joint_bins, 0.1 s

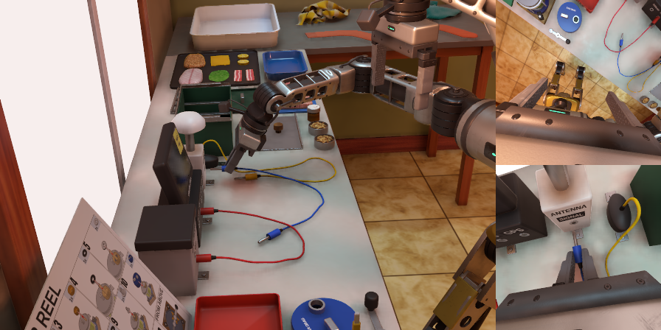R joints 88 86 -87 96 -107 66 -144, 476 -522 51, 46 -19 -87, -37 -93 0, 15. L joints 154 -7 -114 50 158 -111 56, 338 -47 398, 0 0 -100, 0 -100 0, 110. Torso joints 323. Base. Camera 909 698 769, -32 -81 -49, -92 39 -4

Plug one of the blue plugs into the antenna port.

128 126 128 124 129 128 126 0 128 128 128 128 128 128 128 255 128 128 128 128
